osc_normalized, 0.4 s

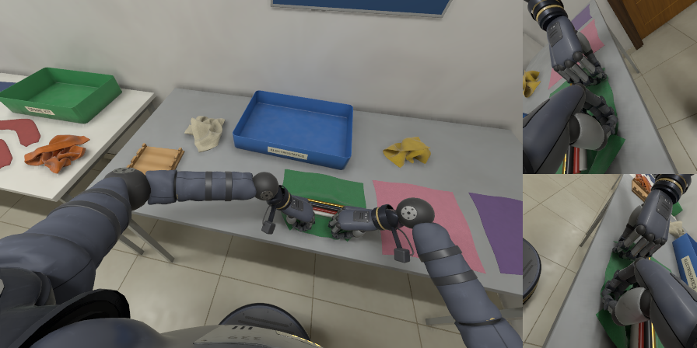R 414 -186 13, 0 4 -100, 16 99 4, 0, tips 16 47 120, 21 57 124, 4 56 123, -12 56 122, -27 58 109. L 420 -53 13, 0 -4 -100, -7 100 -4, 0, tips 15 -50 119, 21 -56 124, 4 -57 123, -12 -58 122, -28 -60 110. Base. Head 10 52. Camera 122 14 649, 61 11 -79, 17 -98 0

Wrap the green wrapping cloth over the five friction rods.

[0.004, 0.024, 0.004, 0.000, 0.000, 0.000, 1.00, 0.001, 0.014, -0.003, 0.002, -0.013, -0.003, -0.001, -0.014, 0.000, 0.000, -0.009, 0.000, 0.000, -0.009, 0.000, -0.001, -0.020, 0.003, 0.000, 0.000, 0.000, 1.00, 0.001, -0.014, -0.010, -0.002, 0.008, -0.003, 0.000, 0.016, -0.006, 0.000, 0.011, 0.000, 0.000, 0.016, 0.000, 0.000, 0.000, 0.000, 0.000, 0.000]
